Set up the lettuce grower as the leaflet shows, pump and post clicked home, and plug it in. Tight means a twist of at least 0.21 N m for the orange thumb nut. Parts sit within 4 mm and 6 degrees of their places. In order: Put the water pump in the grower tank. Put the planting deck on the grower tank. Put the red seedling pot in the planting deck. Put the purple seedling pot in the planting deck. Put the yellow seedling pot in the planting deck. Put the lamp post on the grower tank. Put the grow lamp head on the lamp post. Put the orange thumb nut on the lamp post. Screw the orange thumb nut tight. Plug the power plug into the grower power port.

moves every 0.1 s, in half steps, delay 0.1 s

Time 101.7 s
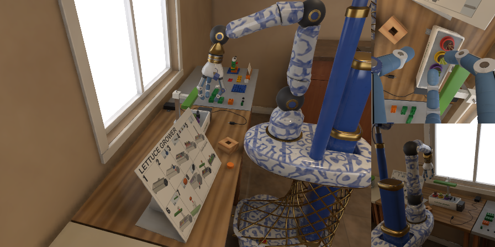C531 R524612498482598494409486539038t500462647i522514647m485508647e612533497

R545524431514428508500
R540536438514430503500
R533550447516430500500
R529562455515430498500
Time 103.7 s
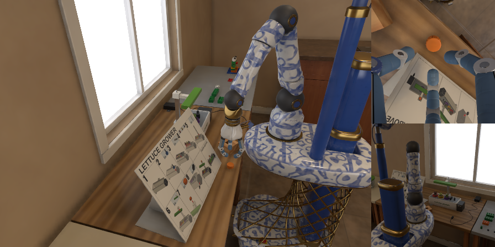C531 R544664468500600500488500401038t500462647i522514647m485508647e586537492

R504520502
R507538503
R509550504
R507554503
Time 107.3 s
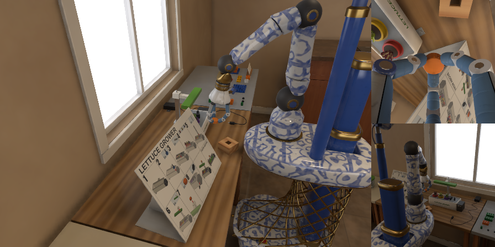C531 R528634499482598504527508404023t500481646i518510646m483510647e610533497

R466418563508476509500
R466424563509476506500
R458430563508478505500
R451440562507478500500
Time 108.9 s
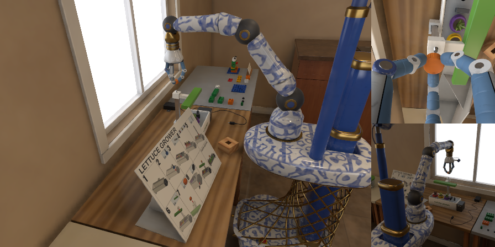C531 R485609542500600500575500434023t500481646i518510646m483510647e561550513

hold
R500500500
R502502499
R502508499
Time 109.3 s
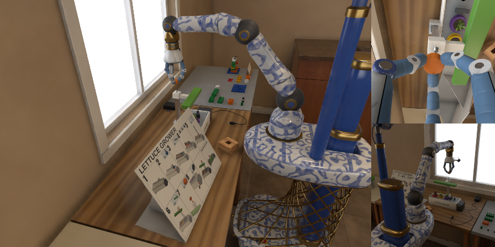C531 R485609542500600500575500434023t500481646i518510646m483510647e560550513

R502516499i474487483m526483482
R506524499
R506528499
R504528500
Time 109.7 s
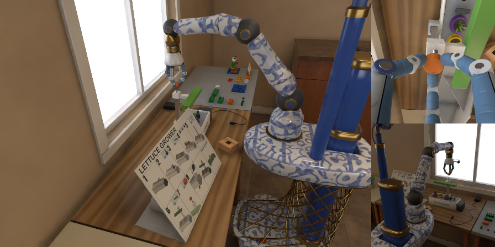C531 R486613542500600500575500434023t500481646i517511646m482509647e561550513

R502524499
R502518499
R502510499
R500506500
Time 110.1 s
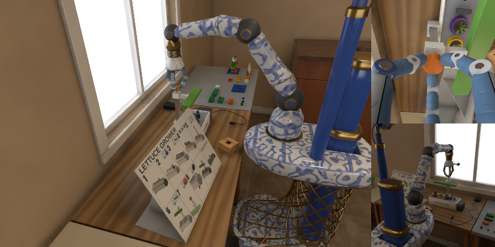C531 R486617541500600500575500433023t500481646i517511646m482509647e561549513

hold
hold
hold
R500504500i476485484m527485482
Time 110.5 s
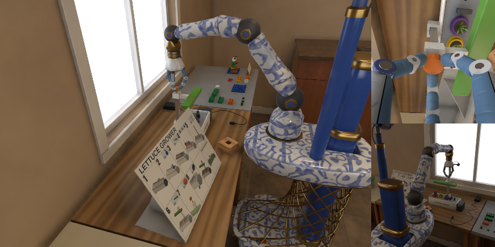C531 R486618541500600500575500433023t500481646i517511646m482509647e561549513

R500508500500508500500
R500506500500544500500
R501500502501584502500
R501500502501604502500
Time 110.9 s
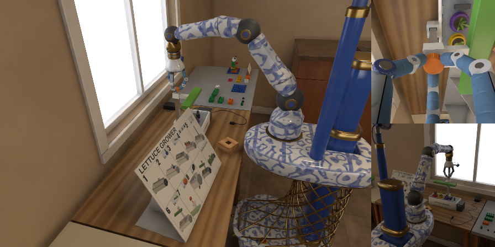C531 R486619541500600500559500419023t500481646i517510646m483510647e561550512

R500500500500608500500
R498500501500610500500
R498500501501610502500e490504480
R500500500501610502500
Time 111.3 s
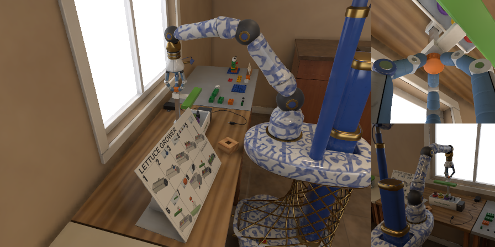C531 R486619541500600500483500401023t500481646i518510646m483510646e560550510

R500500500501608502500t500520490i474487484
R500500500500608500500
R500500500500608500500
R498500501501610502500
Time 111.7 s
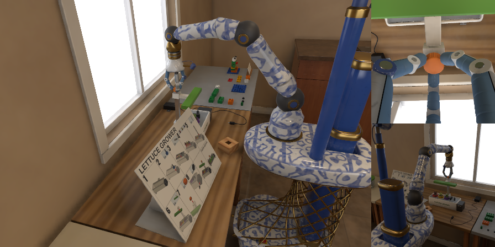C531 R486619541500600500418500443023t500481646i518510646m483510646e558550506

R498500501501608502500i473488484m525483483e489506478
R498500501501608502500
R498500501501608502500
R498498501501610502500
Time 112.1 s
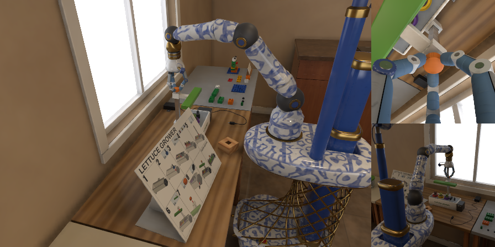C531 R486619541500600500402500519023t500481646i518510646m483509646e556552502

R498498501501610502500
R498498501501608502500
R498498501501608502500
R499498503501608502500e485512479
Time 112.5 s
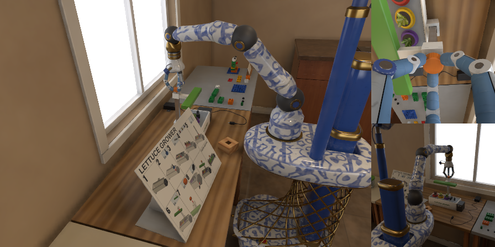C531 R486619541500600500446500584023t500481647i517510646m482509647e555553499

R499498503501610502500
R500498500501610502500
R501498502501608502500t500521489i476487485m527484482
R501498502501608502500
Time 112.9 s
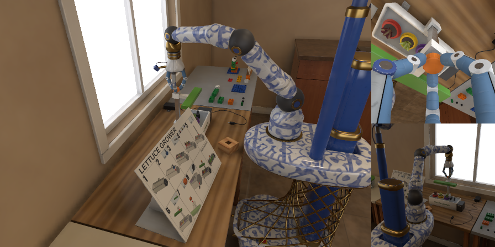C531 R486619541500600500523500597023t500481646i517510646m482509647e552555495

R500498500501608502500e483518480
R500498500501610502500
R500498500501608502500
R500498500501608502500
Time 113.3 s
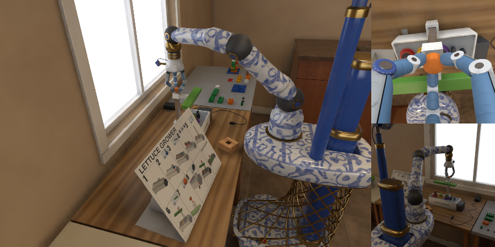C531 R486619541500600500590500543023t500481646i517510646m482509647e548559490

R500496500501610502500
R500496500500608500500
R500498500500602500500e482524485
R500498500501564502500
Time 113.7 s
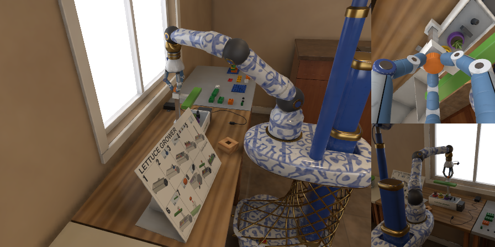C531 R486619542500600500597500475023t500481646i517510646m482510647e546562488

R500496500500524500500
R500496500500504500500
hold
hold
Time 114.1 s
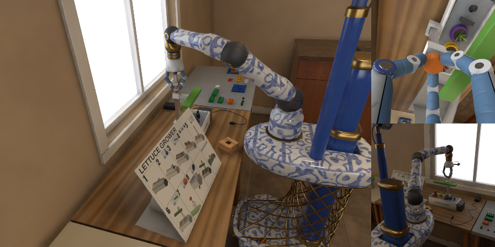C531 R486619542500600500590500457023t500481646i517510646m483510647e544564486

R501502502500498500500t500516492i480490489m521487487
R501508502500496500500t500505498i493496497m507495497
Rt500499500i501500500m500501500
R500506500500492500500t500499500i501500500m499501500
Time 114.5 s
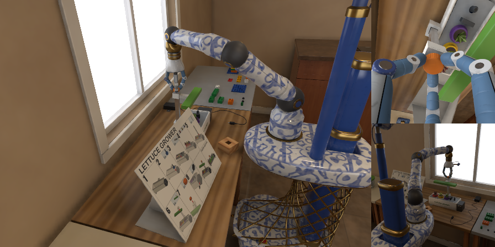C531 R486620542500600500591500458025t500480647i518510646m482510647e545564486

R500506500499456498500t500499500i502501500m499501500
R501506502499416498500t500498500i502501500m499501500
R501502502499396498500t500495500i504502500m496503500
R501500502500392500500m496503499
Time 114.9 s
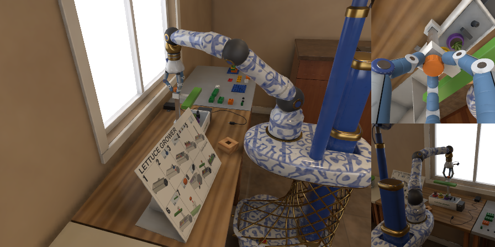C531 R486621542500600500600500498030t500478647i520512646m479511647e546562488

R500498500500390500500i502501500m498502499e514484512
R500498500500390500500
R500500500499392498500
R501500502501392497500
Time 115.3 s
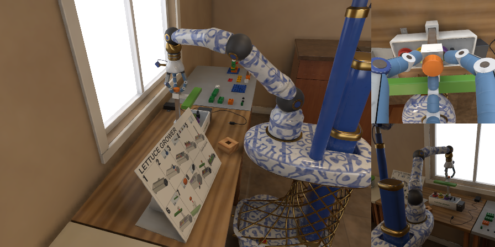C531 R486620542500600500571500571037t500474647i523513646m477514646e549559491

R500500500500392500500
R500500500499392498500
R501498502499392498500e509490515
R500500500499392498500
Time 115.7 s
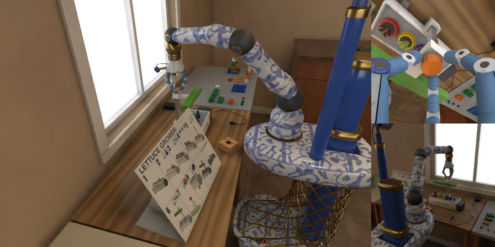C531 R486621542500600500499500600037t500474647i523513646m477514646e552555495

R500500500500392500500
R500500500500390500500
R501498502499390498500
R500500500499392498500
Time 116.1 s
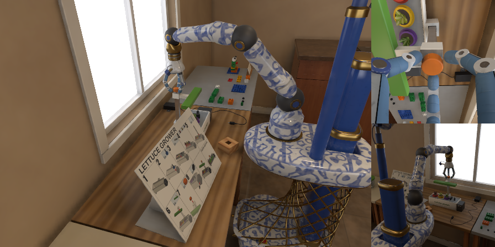C531 R486621542500600500427500569037t500474647i523513646m477514646e555553499

R500500500499392498500e507496515
R500500500499392498500
R500500500499392498500
R500500500500392500500
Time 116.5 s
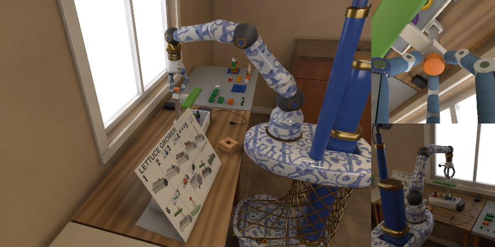C531 R486621542500600500400500496037t500474647i523513646m477514646e556552502

R500500500500392500500
R500498500499392498500
R501500502499392498500
R501500502500392500500e506496510
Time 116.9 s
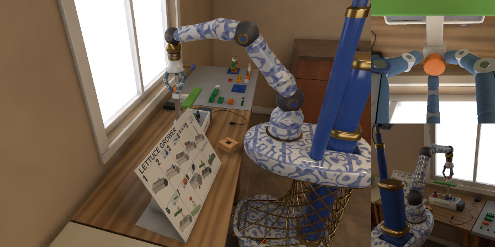C531 R486620542500600500433500426037t500474647i523513646m477514646e558551507

R500500500500390500500
R500500500500390500500
R500500500499392498500
R500498500502392499500
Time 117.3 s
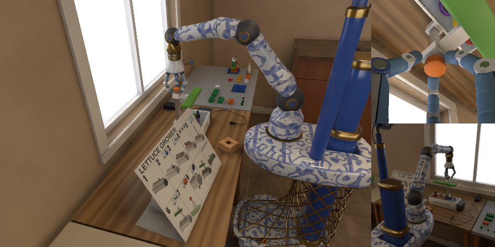C531 R486621542500600500507500400037t500474647i523513646m477514646e560550510

R500500500500392500500
R500500500499398498500
R501500502500436500500
R500500500500476500500
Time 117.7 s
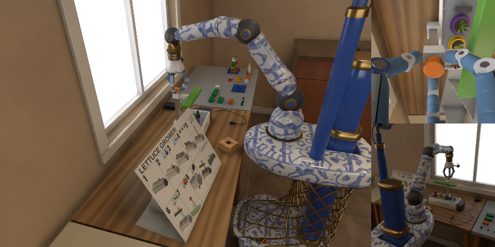C531 R486620542500600500573500432037t500474647i523513646m477514646e561550513

hold
hold
R500500500500502500500t500503500i498499500m501499500
R500500500500504500500t500505500i496498500m503498500
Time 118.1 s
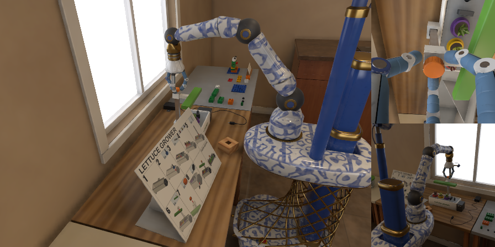C531 R486620542500600500576500435037t500474647i523513646m477514646e561550514

Rt500505500
Rt500505500i496498500m503498500
Rt500505500i496497500m499500500
R500498500500508500500t500505500i496497500
